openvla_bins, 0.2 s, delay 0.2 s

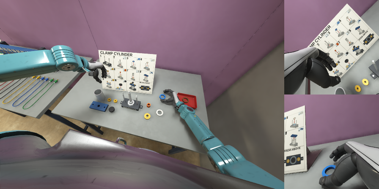R 168 9 743, -75 -6 66, 40 -83 38, 62, tips 15 9 125, 21 85 125, 4 86 125. L -235 -94 555, 0 58 81, -25 79 -56, 27, tips 15 -26 124, 24 -68 125, 6 -68 126. Base. Head 14 54. Camera 634, 0 -58 -81

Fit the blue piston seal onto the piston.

128 129 128 128 128 128 168 128 128 128 128 128 128 128 128 128 128 128 128 128 128 128 73 128 128 128 128 128 128 128 128 128 128 128 128 128 128
